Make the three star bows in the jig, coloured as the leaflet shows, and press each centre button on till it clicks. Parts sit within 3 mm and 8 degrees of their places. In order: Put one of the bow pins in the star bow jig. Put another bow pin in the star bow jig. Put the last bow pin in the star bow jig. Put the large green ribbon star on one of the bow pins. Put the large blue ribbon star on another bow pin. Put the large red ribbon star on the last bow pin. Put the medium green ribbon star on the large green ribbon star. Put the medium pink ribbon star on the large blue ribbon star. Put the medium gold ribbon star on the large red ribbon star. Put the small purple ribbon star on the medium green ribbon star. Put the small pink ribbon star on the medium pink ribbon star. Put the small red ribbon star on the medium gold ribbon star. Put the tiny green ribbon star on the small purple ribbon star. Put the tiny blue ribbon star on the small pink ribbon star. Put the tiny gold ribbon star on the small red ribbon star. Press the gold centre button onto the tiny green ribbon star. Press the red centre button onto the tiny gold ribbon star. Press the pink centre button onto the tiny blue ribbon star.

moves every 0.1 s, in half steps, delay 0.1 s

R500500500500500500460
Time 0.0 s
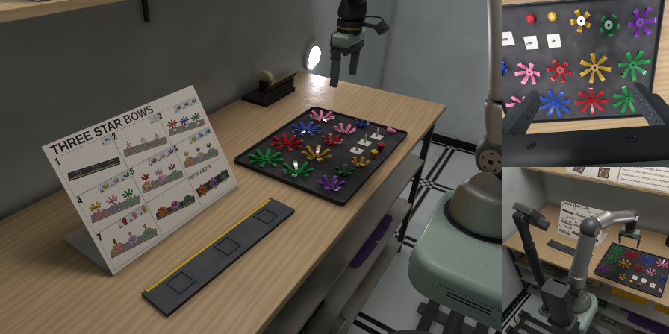C533 R564600520500600500442500419110e613513450

R506512503500500500460
R515532509500500500460
R526556515500500500460
R536578520500500500460
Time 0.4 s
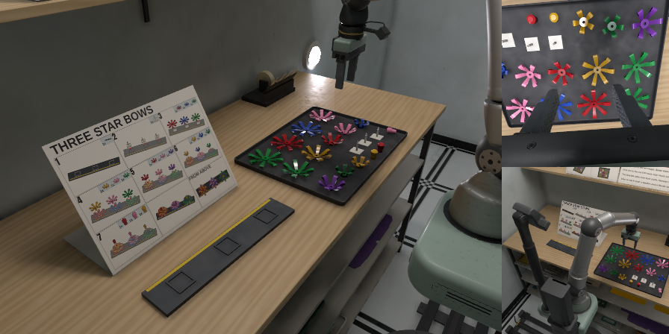C533 R567607521500600500442500419034e613514452

R543590524500502500486
R545592526
R545594526
R543596524
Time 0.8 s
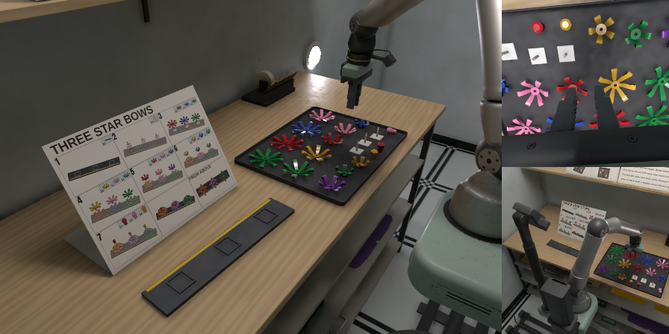C533 R577628527500600500441500419020e612518462

R538592520
R532588517
R521574512
R511554507
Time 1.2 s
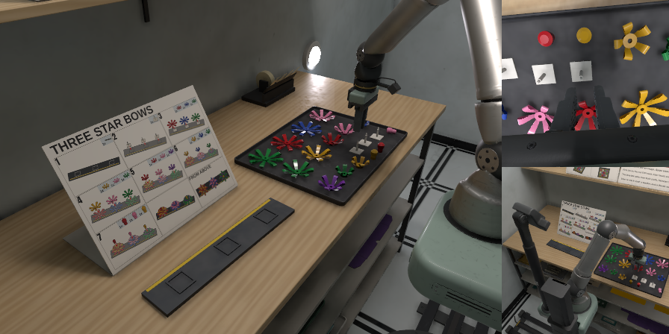C533 R584647531500600500441500419020e610524473

R504530502
R502510500500502500500
R500500500
hold
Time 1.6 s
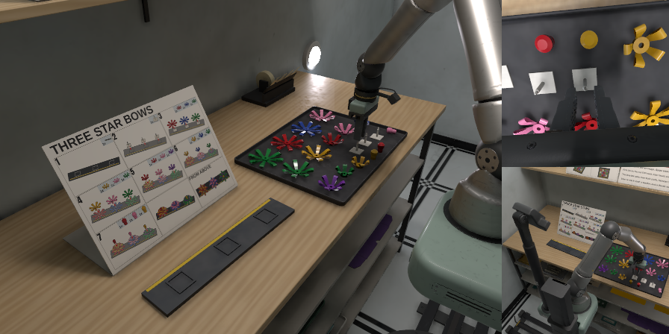C533 R584651531500600500440500420020e609526475

hold
R500508500
R498522502
R498532502
R500538500502500500500
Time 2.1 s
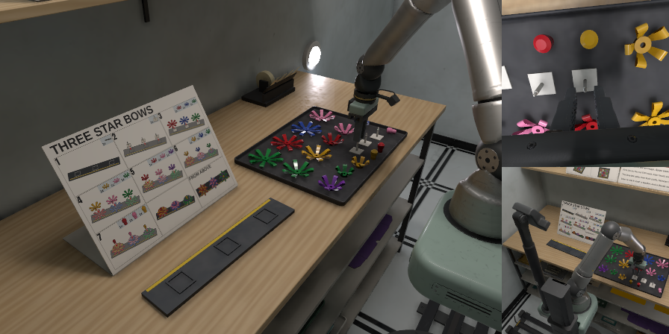C533 R584655531500600500440500420020e608528478

R500536500
R500526500
R500516500
hold
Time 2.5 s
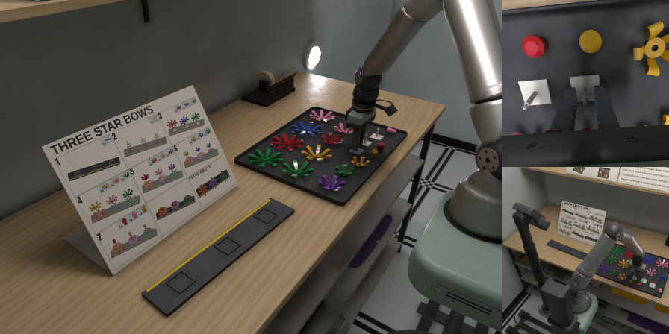C533 R584661531500600500440500420020e607531481

hold
R500498500500500500480
hold
hold
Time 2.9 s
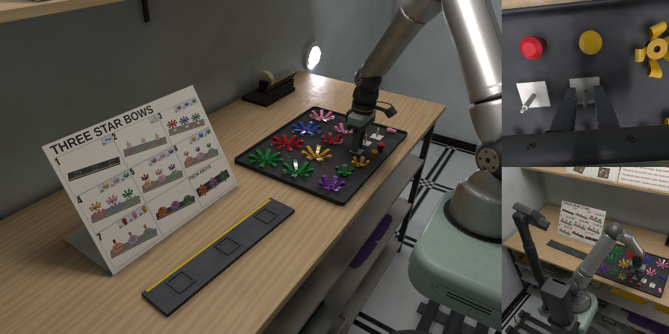C533 R584662531500600500440501420005e607531481

hold
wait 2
R500478500
R498454496
R486432481
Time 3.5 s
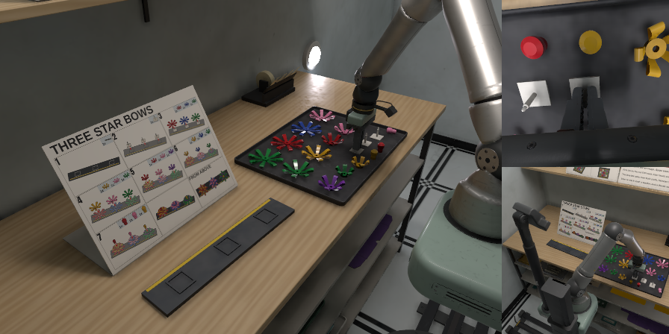C533 R584657531500600501440501420005e608528478

R470424465
R454436444
R443458429
R434476422498502500500
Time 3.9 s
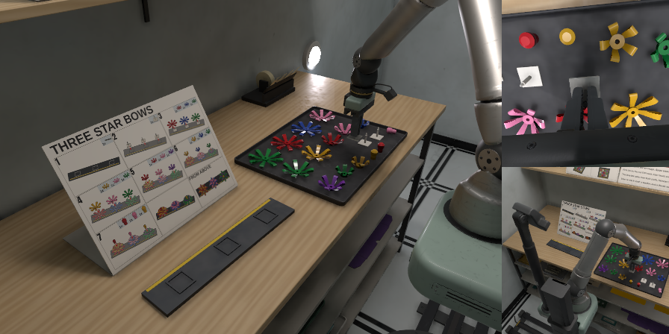C533 R576644522500600501440501420005e607520464

R432488421
R431498419
R431500417
R431500419
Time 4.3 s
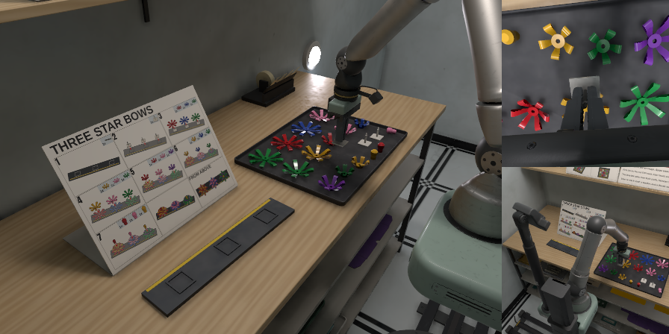C533 R560642504500600500440500420005e602518456

R432500421
R431500419500502500500
R431500417
R429500419
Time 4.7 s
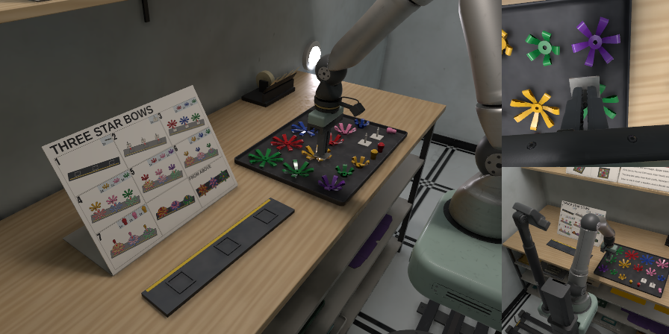C533 R543641483500600501439501421005e596518450

R430500421
R431500419
R433500416500502502500
R431500419
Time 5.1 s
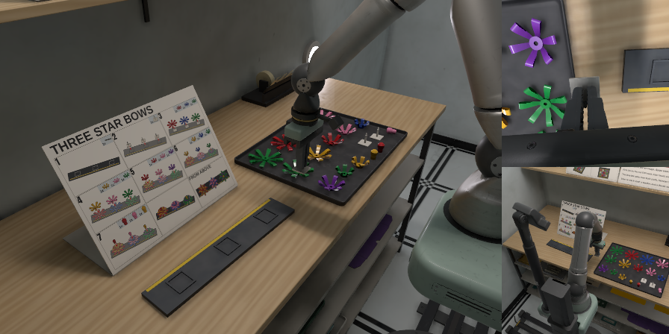C533 R529641468500600501439501421005e588520444

R431502419
R431502419
R431500419498502500500e458520482
R431500419e458524482
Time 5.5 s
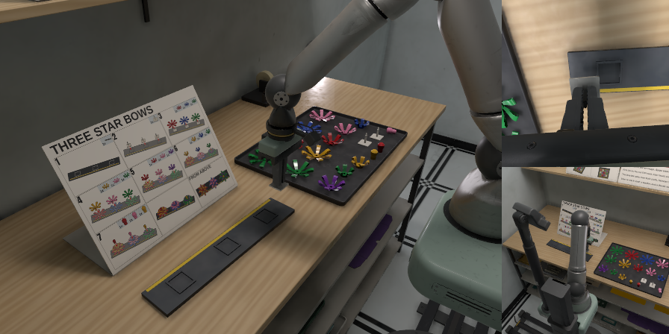C533 R513642450500600501438501422005e579524440

R431500419
R431500419
R431500419
R431500419500502500500
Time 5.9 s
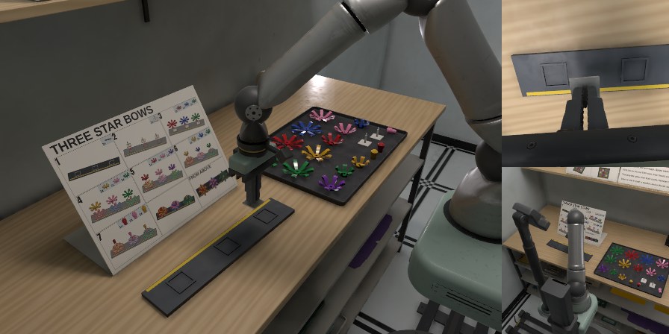C533 R497642432500600500437500422005e569530433

R431500419
R431502419
R431502419
R431506419
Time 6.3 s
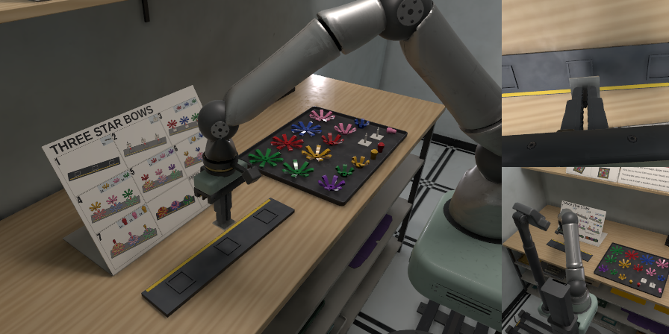C533 R481642414501600500437501423005e558540425

R434512420
R438524428
R448534439500502502500
R468540461
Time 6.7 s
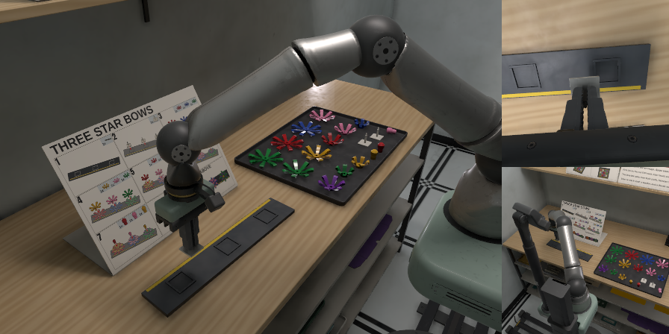C533 R467646397501600500436501423005e547554416

R486536483
R496520496
hold
R500500500
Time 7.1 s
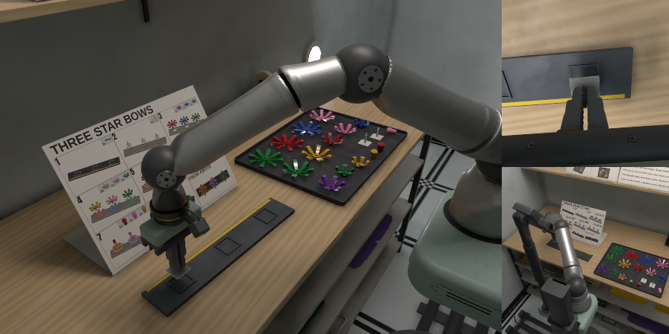C533 R464652394500600500436500423005e545559414

hold
R500502500
R502514502
R504528502
R502534502
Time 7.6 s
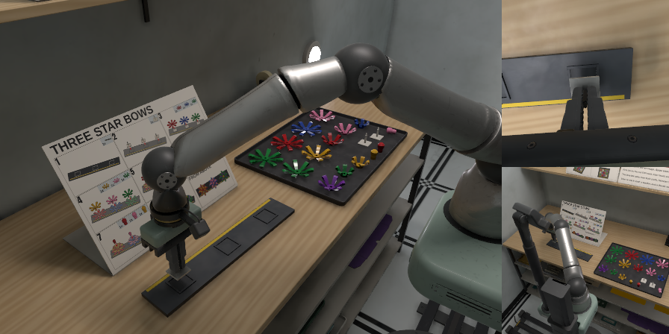C533 R464655394500600500436500423005e544559414

R500530500
R500522500
R500514500
hold
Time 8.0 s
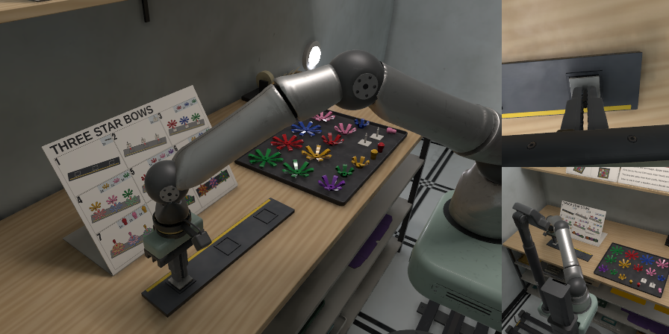C533 R464660394500600500436500423005e543562414

R500502500
hold
hold
R500500500500500500515
hold
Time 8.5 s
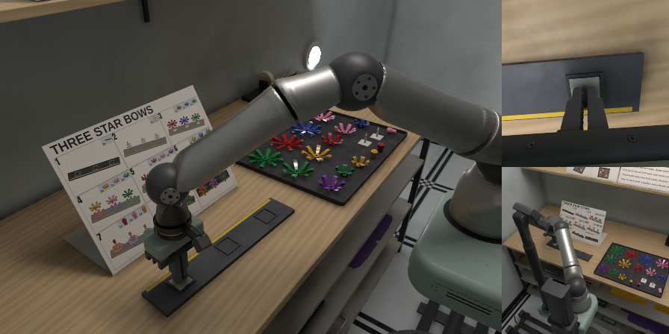C533 R464660394500600500436500423012e543562414

hold
hold
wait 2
R500478500
R502454504
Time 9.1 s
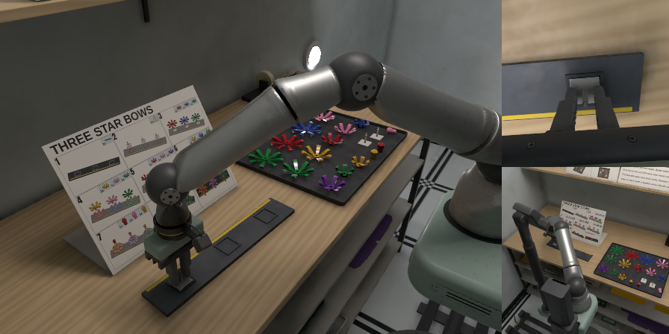C533 R464659394500600500436500423020e544561414

R514434519
R532432537
R550448559
R562472574
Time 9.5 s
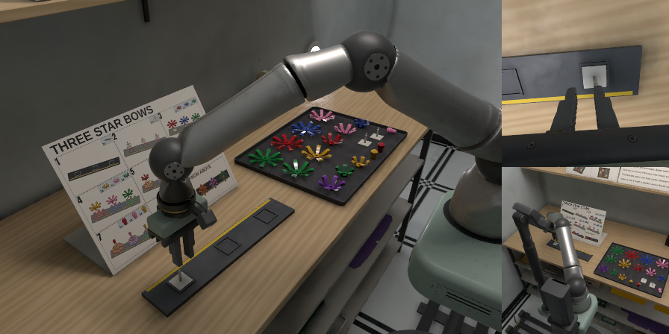C533 R469646400499600500436500423020e551548419

R567488582
R569494583500498498500
R569498583
R569500583e545458548
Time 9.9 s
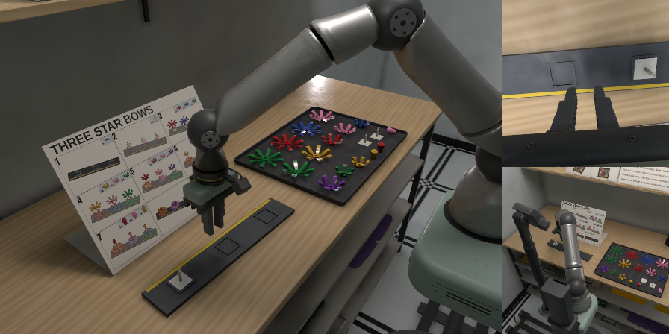C533 R484643418500600500437500423020e562535428

R569500583
R567500584
R569500581500498500500
R569500583
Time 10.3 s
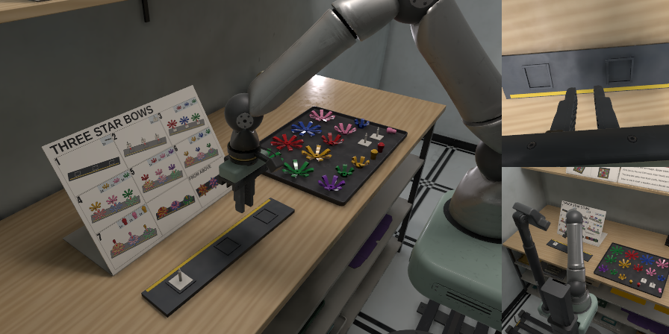C533 R500644436500600500437500423020e572527437

R569500583
R569500581
R569498583
R569500583500498498500
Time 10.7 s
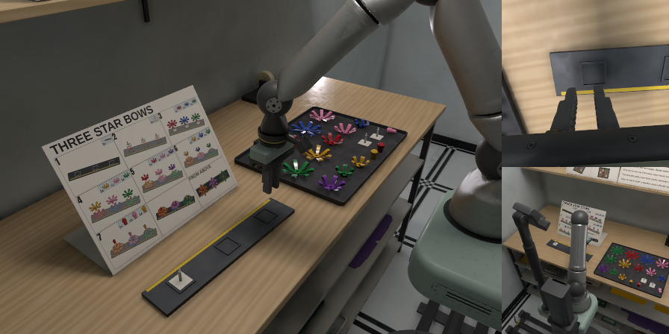C533 R516644454499600500437500422020e583522443

R569500581
R569500583
R569500583
R567500584500498500500
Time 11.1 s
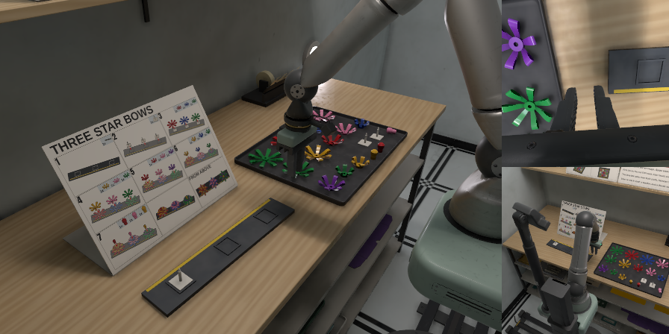C533 R532643472500600500438500421020e591520449

R569500581
R569500581
R569500583
R569500585502498500500
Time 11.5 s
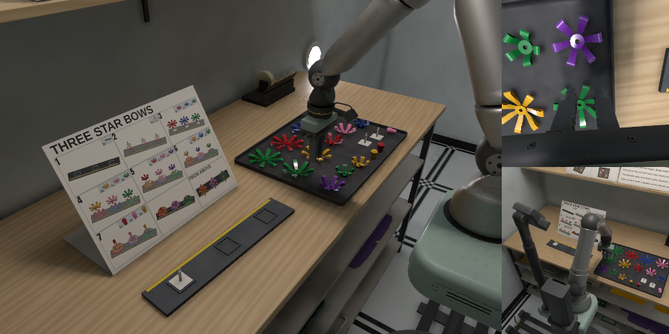C533 R547643490500600499439499421020e599519455

R569500583
R567500582
R567500584
R569500583
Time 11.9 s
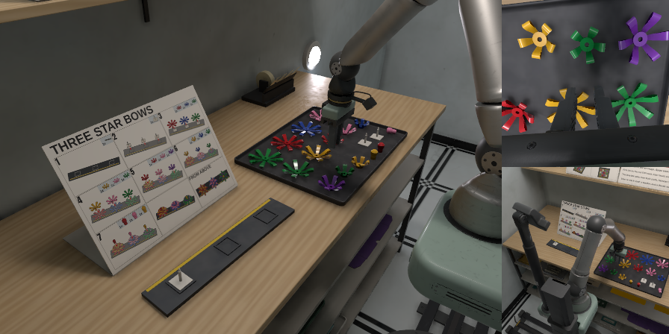C533 R563643509499600500440500420020e605520462

R569500581500498500500
R569502581
R569504583
R569508581
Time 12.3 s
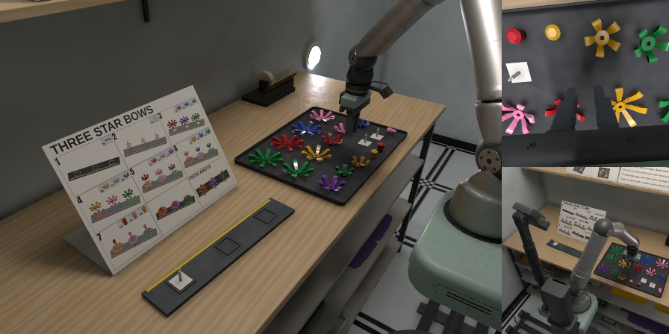C533 R581644529499600500440499420020e610523471

R564516576
R555524567
R535532545
R516532520
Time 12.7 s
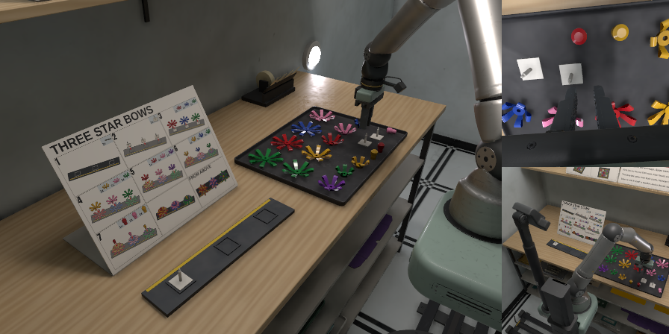C533 R592648543499600500440499420020e614529481

R505520506
R502506502
hold
hold
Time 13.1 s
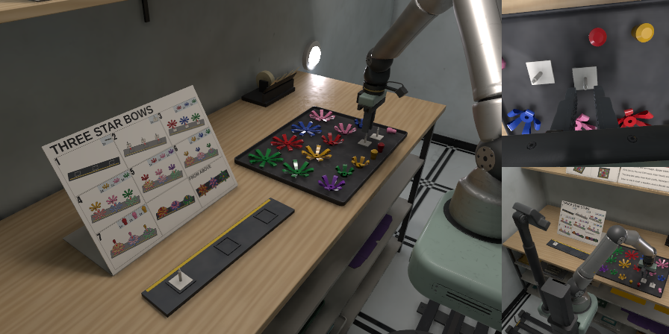C533 R594651544499600500440500420020e614530482

R500512498
R500526498
R500536498500500498500
R500538500
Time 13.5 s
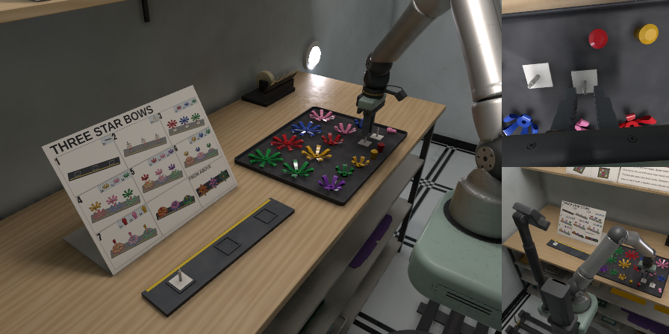C533 R594656544500600500440500420020e613532485

R500532500
R500522500
R500512500
hold
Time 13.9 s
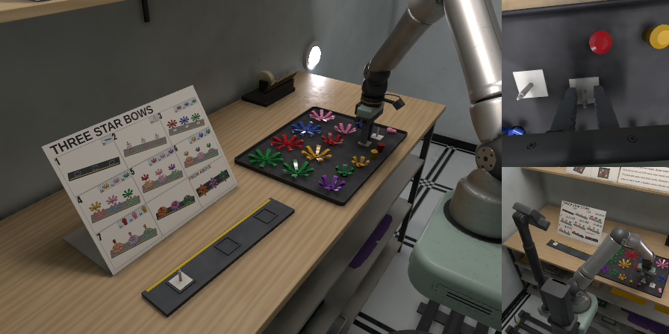C533 R594662544500600500440500420020e612535488

hold
R500498500500500500480
hold
hold
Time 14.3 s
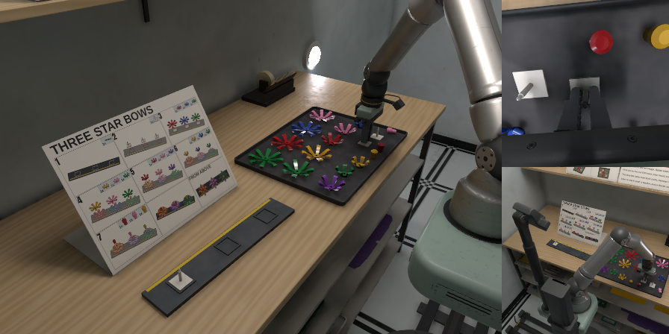C533 R594662544500600500440500420005e612535488

hold
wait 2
R500480500
R498456496
R488434483
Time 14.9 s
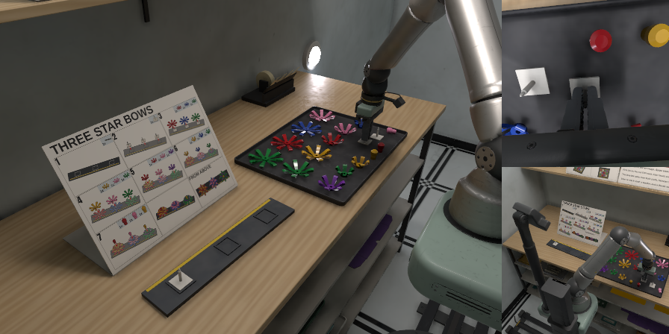C533 R594657544500600500440500420005e613532485

R475424468
R459436450500500500500
R445456433
R436476426
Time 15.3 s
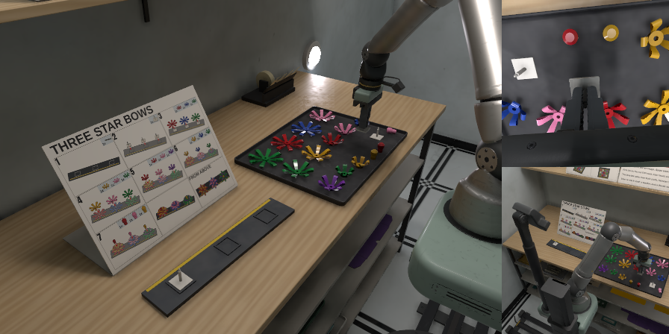C533 R585643533500600501440501420005e611523472

R436488422
R436496422498502500500
R434498420
R432498421e485490469
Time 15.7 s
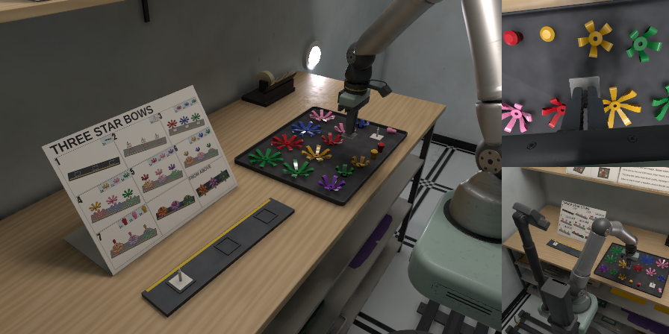C533 R568641514500600500440500420005e606519463

R434500420
R436500422500502500500
R434500420
R434500420
